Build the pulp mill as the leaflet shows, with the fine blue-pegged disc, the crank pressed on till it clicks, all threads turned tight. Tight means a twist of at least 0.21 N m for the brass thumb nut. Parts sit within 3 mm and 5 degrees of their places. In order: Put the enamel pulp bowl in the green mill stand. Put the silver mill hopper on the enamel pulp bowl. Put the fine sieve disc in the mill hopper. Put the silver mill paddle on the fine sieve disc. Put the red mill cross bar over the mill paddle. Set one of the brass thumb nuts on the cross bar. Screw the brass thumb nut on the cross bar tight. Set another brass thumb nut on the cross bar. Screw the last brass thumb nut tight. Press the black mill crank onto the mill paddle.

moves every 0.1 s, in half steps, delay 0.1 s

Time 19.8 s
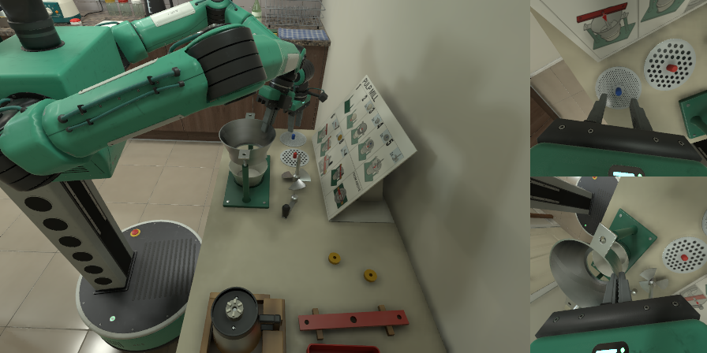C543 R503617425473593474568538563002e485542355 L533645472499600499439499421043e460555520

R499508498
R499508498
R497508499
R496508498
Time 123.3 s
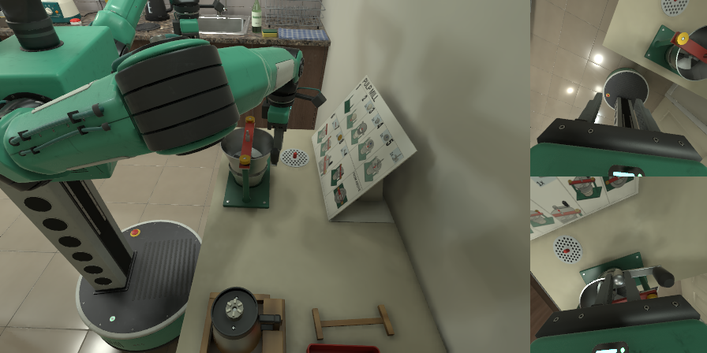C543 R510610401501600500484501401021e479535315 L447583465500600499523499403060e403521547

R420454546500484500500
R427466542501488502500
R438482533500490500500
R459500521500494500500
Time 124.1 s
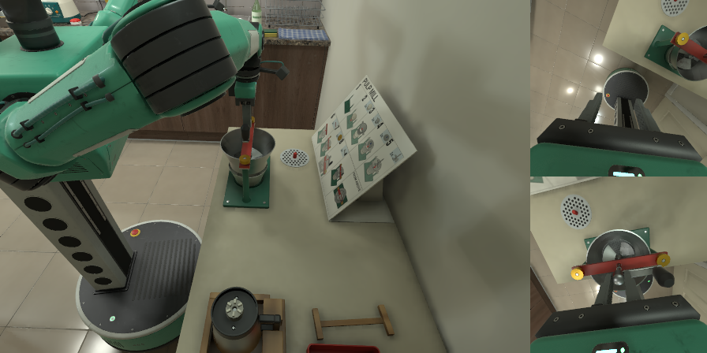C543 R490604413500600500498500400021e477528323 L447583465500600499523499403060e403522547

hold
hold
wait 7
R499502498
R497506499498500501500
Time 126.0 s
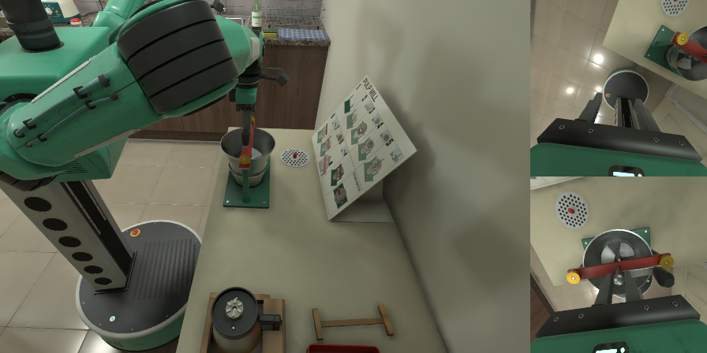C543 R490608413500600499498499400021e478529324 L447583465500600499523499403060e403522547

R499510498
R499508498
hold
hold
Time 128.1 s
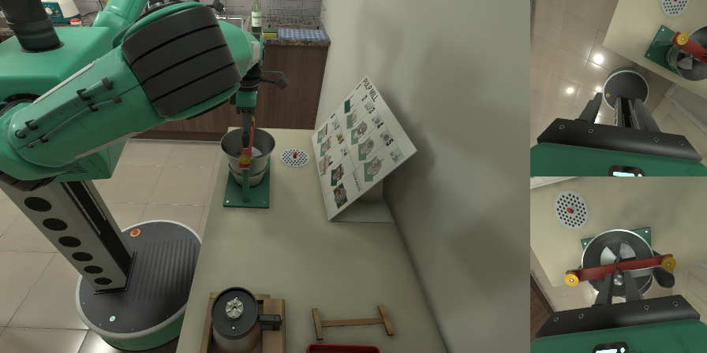C543 R490609413500600499498499400021e478530324 L447583465500600499523499403060e403522547

hold
R497502499
R497506499
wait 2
R498498497
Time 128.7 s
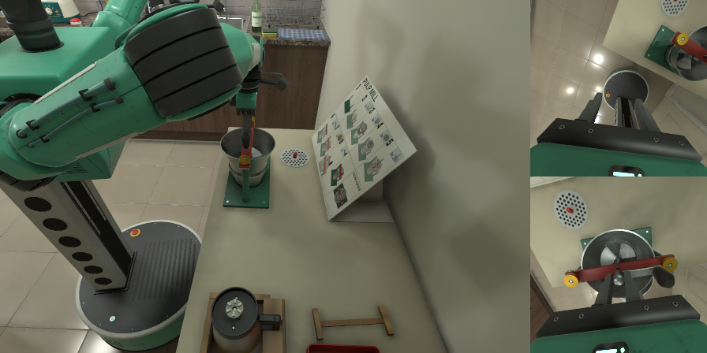C543 R490611413500600499498499400021e479531325 L447583465500600499523499403060e403522547

hold
hold
hold
R499498498500500500517
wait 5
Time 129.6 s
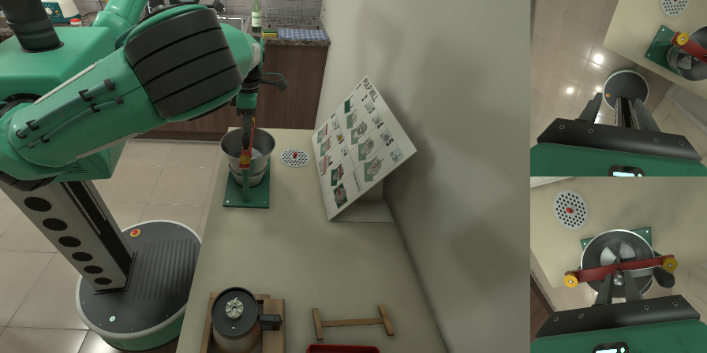C543 R490611413499600499498499400036e479531325 L447583465500600499523499403060e403522547

hold
hold
R497492499
R497480499
R499456498
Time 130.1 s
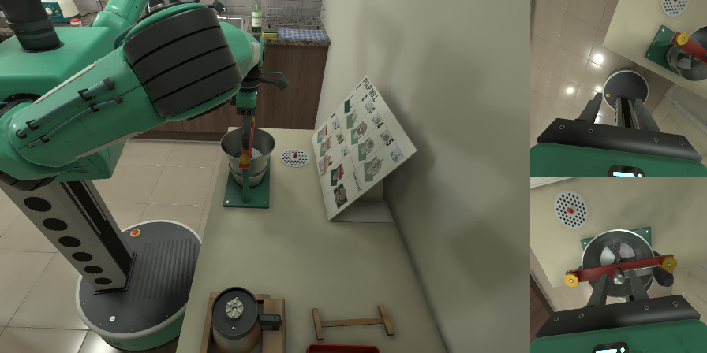C543 R490610413499600499498499400038e479530325 L447583465500600499523499403060e403522547

R499428498
R489410490500500500522
R474404481e468460476
R453426464502500499500e465464460
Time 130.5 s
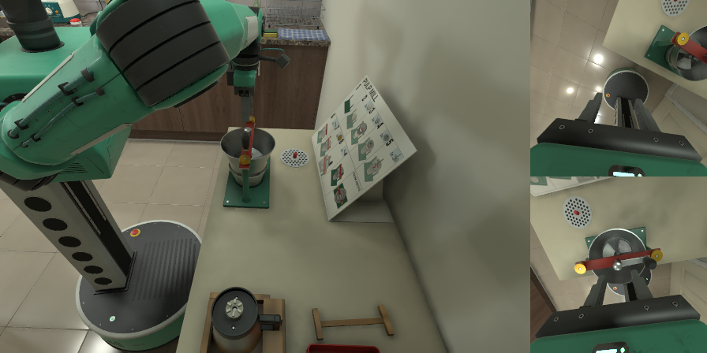C543 R489594412500600499498499400057e475525322 L447583465500600499523499403060e403522547

R429466445e465478442
R427502426
R440522413
R459530403
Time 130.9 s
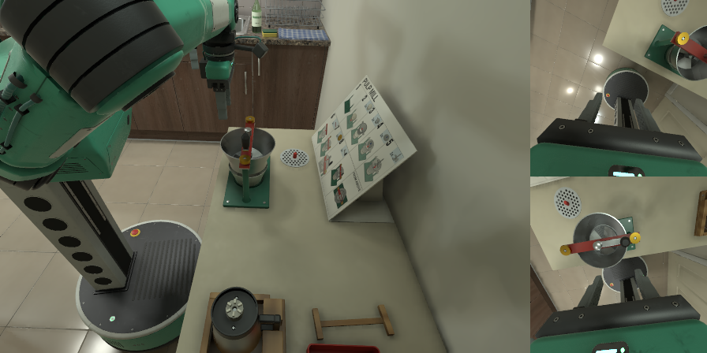C543 R475588400501600500498500400060e467520310 L447583465500600499523499403060e403522547

R477532396
R490530395500500500500
R500526403e458544408
R504522421e463536431
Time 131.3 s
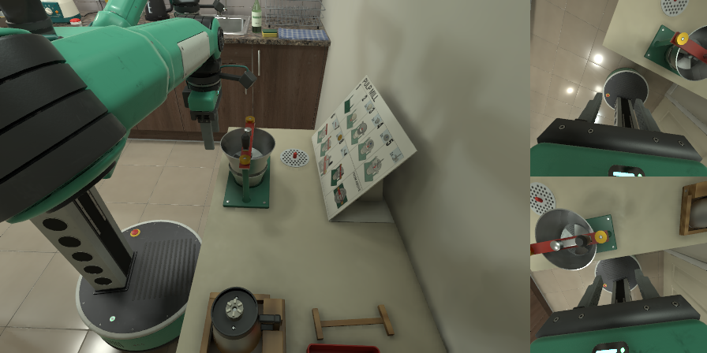C543 R472595378501600501498501400060e459528289 L447583465500600499523499403060e403522547

R505514449
R503506475
R501500490
hold
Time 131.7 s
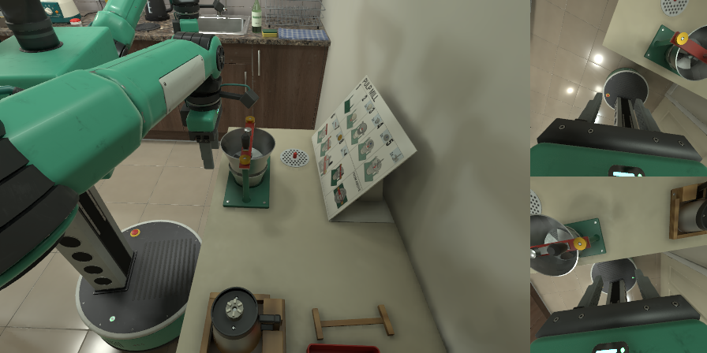C543 R473598368500600500498500400060e453534278 L447583465500600499523499403060e403522547

hold
hold
hold
R498500501
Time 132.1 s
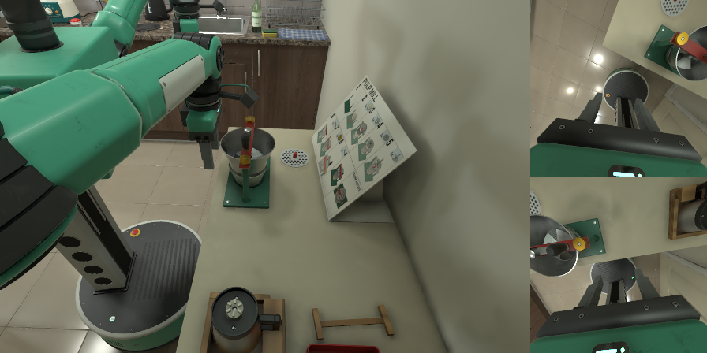C543 R473598368501600500498500400060e453534277 L447583465500600499523499403060e403522547

hold
hold
R497498499
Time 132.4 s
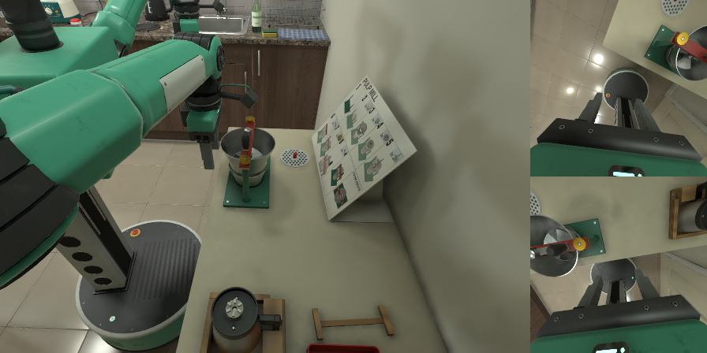C543 R473598368501600500498500400060e453534278 L447583465500600499523499403060e403522547

done
